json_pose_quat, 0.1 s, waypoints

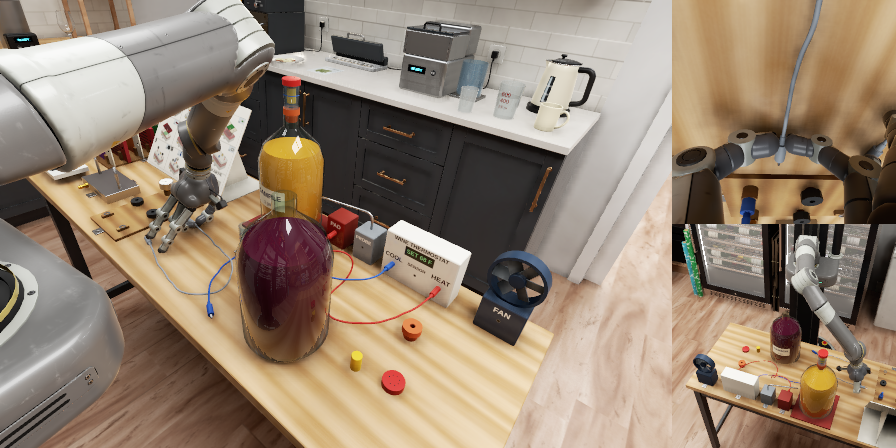R 591 384 10, -3 24 -97, -99 10 5, 5, tips 0 -17 157, 30 112 166, 0 11 160, -30 107 171. Base. Camera 53 -359 610, 72 40 -56, 52 -85 6
{"arm": {"position": [0.591, 0.384, 0.010], "rotation": [0.071, -0.663, 0.739, 0.100], "gripper": 0.005, "thumb": [0.000, -0.017, 0.157], "index": [0.030, 0.112, 0.166], "middle": [0.000, 0.011, 0.160], "ring": [-0.030, 0.107, 0.171]}, "base": [0.000, 0.000, 0.000]}

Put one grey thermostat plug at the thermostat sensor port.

{"arm": {"position": [0.591, 0.384, 0.030], "rotation": [0.079, -0.663, 0.739, 0.089], "gripper": 0.000, "thumb": [0.000, -0.012, 0.155], "index": [0.030, 0.100, 0.174], "middle": [0.000, 0.002, 0.155], "ring": [-0.030, 0.098, 0.175]}}
